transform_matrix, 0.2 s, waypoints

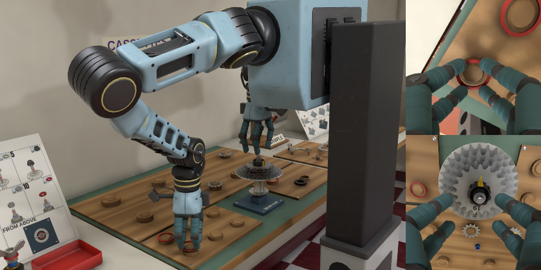R 244 -67 173, 0 0 -100, -11 99 0, 46, tips 19 -30 131, 19 32 131, -19 31 131, -19 -31 131. L 198 271 33, 0 0 -100, 58 -82 0, 14, tips 20 14 131, 19 -16 131, -19 -15 131, -19 14 131. Base. Camera -427 887 530, 66 -71 -27, -74 -67 -4
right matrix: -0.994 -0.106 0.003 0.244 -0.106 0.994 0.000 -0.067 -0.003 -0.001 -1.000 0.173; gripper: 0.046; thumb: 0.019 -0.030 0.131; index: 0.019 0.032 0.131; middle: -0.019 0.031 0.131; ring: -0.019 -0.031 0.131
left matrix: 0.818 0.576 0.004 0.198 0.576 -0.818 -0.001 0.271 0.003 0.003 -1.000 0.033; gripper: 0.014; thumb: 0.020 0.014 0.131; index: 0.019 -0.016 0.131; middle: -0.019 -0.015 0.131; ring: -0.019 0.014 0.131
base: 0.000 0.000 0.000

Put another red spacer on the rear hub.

right matrix: -0.994 -0.106 0.002 0.277 -0.106 0.994 -0.001 -0.111 -0.002 -0.001 -1.000 0.176; gripper: 0.038; thumb: 0.019 -0.029 0.131; index: 0.019 0.030 0.130; middle: -0.019 0.029 0.130; ring: -0.019 -0.028 0.130
left matrix: 0.817 0.576 0.004 0.206 0.576 -0.818 0.000 0.248 0.003 0.003 -1.000 0.050; gripper: 0.000; thumb: 0.019 0.007 0.128; index: 0.019 -0.002 0.126; middle: -0.019 -0.001 0.125; ring: -0.019 0.001 0.125
